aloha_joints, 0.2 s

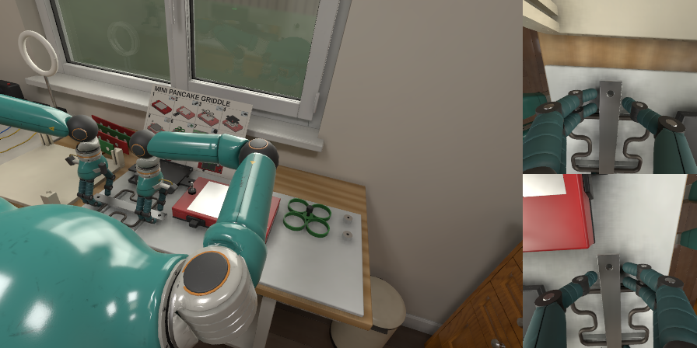R joints 121 26 -81 97 96 -83 -83, 403 93 38, 0 0 -100, -100 2 0, 35, tips 0 -26 145, 12 26 147, -12 26 146. L joints 128 92 -107 128 -83 71 57, 406 283 36, 0 1 -100, 100 -2 0, 34, tips 0 26 145, 12 -26 146, -12 -26 146. Torso joints 386. Base. Camera -126 -317 636, 81 16 -56, 26 -96 11
[2.229, 1.614, -1.870, 2.240, -1.440, 1.241, 0.999, 0.27, 0.000, 0.026, 0.145, 0.012, -0.026, 0.146, -0.012, -0.026, 0.146, 2.120, 0.458, -1.422, 1.692, 1.671, -1.455, -1.441, 0.28, 0.000, -0.026, 0.145, 0.012, 0.026, 0.147, -0.012, 0.026, 0.146, 0.386, 0.000, 0.000, 0.000]

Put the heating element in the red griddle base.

[2.219, 1.611, -1.873, 2.240, -1.451, 1.231, 1.003, 0.32, 0.000, 0.030, 0.145, 0.012, -0.028, 0.146, -0.012, -0.028, 0.146, 2.112, 0.456, -1.428, 1.693, 1.661, -1.448, -1.439, 0.31, 0.000, -0.029, 0.146, 0.012, 0.028, 0.147, -0.012, 0.028, 0.147, 0.386, 0.000, 0.000, 0.000]
